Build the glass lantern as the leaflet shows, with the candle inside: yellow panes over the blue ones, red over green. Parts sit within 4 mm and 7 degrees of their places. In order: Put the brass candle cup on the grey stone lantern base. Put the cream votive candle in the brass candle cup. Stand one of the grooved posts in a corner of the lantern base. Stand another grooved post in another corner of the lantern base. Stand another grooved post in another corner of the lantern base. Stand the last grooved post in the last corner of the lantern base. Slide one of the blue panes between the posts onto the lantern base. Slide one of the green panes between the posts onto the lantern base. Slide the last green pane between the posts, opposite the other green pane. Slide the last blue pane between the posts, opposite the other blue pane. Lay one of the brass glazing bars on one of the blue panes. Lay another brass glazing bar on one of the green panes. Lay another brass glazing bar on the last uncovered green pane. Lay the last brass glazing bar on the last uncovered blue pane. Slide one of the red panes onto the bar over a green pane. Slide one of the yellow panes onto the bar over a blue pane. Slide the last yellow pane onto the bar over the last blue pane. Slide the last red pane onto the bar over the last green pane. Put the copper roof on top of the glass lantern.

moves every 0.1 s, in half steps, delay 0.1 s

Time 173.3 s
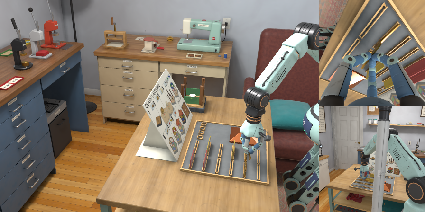C529 R589711543500600499400500499000t500490647i504505645m493505644e650599584

R455470616503460500500
R454470617503460500500
R454470617502460501500
R454470617502460501500
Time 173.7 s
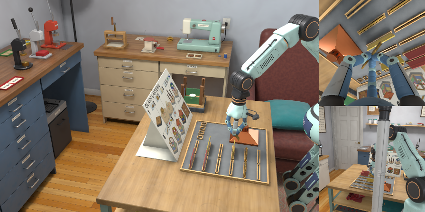C529 R579704569500600500405499470000t500490647i504505645m493505644e648595597

R454470617503460503500
R452472616503462503500
R451472617503460500500
R454472617503460500500
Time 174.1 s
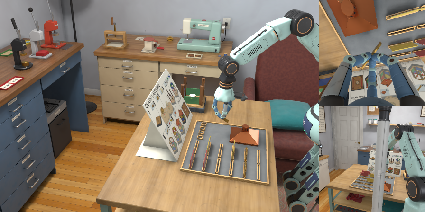C529 R569698594498600500418499443000t500490647i504505645m493505644e646596609

R453470619503460503500
R454470617503460503500
R455472616503460500500
R454472617502460501500
